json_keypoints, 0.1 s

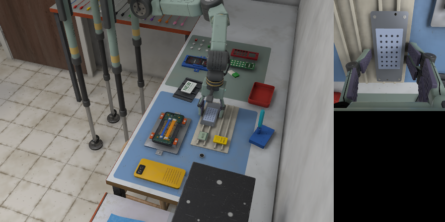R 668 -426 25, 0 0 -100, -100 0 0, 67. Base. Camera 812 -1381 926, -24 69 -69, 95 32 -1
{"arm": {"points": [668.4, -426.0, 145.2, 711.8, -426.0, 25.2, 624.8, -426.1, 25.3]}, "base": [0.0, 0.0, 0.000]}

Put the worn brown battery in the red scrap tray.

{"arm": {"points": [668.9, -425.9, 148.3, 712.3, -425.8, 28.3, 625.3, -426.0, 28.4]}, "base": [-0.1, -0.1, 0.000]}
